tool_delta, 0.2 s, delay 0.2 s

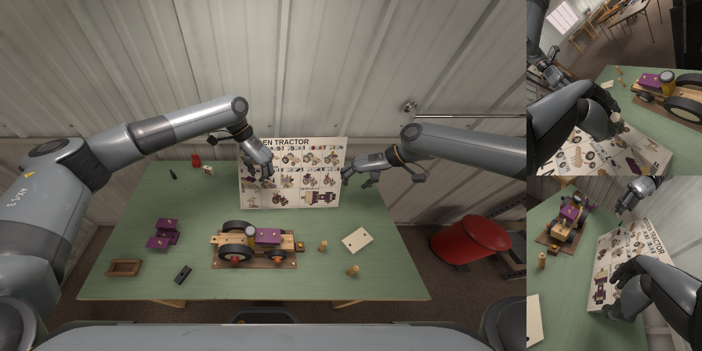R 321 512 394, 0 100 1, -94 0 35, 43, tips 17 17 123, 26 77 125, 6 76 124, -13 40 67. L -18 475 400, -1 100 -2, -86 0 50, 16, tips 17 -31 123, 25 -63 125, 6 -62 124, -14 -43 57. Base. Head 0 50. Camera 1526, 0 77 64, 100 0 0

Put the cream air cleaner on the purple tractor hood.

R500500500500500500501t500500500i500500500m500500500r500500500 L564448527499500535485t501492498i500505499m500503499r500500500 B500500500 E500500
